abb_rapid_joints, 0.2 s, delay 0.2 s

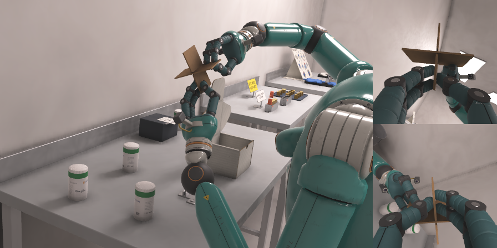R joints 111 73 -76 122 -27 22 159, 372 53 1241, 3 96 -29, 39 26 89, 0, tips 0 -8 144, 12 5 146, -12 6 146. L joints 13 17 -11 130 -36 25 -152, 381 84 1180, 37 -58 73, -89 0 46, 0, tips 0 8 144, 12 -6 147, -12 -6 146. Torso joints 472. Base. Camera -56 916 1355, 47 -84 -28, -85 -51 9
T_ROB_R: MoveAbsJ [111.3,72.7,-76.5,122.1,-26.7,21.5,159.1], vmax, fine, tool0;
T_ROB_R: g_MoveTo 0.0;
T_ROB_R: Set_thumb [0.0,-8.0,144.2];
T_ROB_R: Set_index [11.5,5.4,145.6];
T_ROB_R: Set_middle [-11.5,6.0,146.4];
T_ROB_L: MoveAbsJ [12.8,16.6,-10.6,129.9,-35.7,24.8,-151.9], vmax, fine, tool0;
T_ROB_L: g_MoveTo 0.0;
T_ROB_L: Set_thumb [0.0,8.1,144.5];
T_ROB_L: Set_index [11.5,-6.1,146.9];
T_ROB_L: Set_middle [-11.5,-5.8,146.1];
Set_torso [471.8];
Set_base [0.0,0.0,0.0];

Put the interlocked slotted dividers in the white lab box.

T_ROB_R: MoveAbsJ [111.6,73.2,-76.6,122.1,-26.7,21.7,159.3], vmax, fine, tool0;
T_ROB_R: g_MoveTo 0.1;
T_ROB_R: Set_thumb [0.0,19.0,126.2];
T_ROB_R: Set_index [11.5,-16.7,133.5];
T_ROB_R: Set_middle [-11.5,-17.9,132.5];
T_ROB_L: MoveAbsJ [12.4,16.2,-10.4,129.8,-35.4,25.1,-152.0], vmax, fine, tool0;
T_ROB_L: g_MoveTo 4.8;
T_ROB_L: Set_thumb [0.0,12.4,144.2];
T_ROB_L: Set_index [11.5,-10.9,146.5];
T_ROB_L: Set_middle [-11.5,-10.3,146.0];
Set_base [0.0,-0.1,0.0];
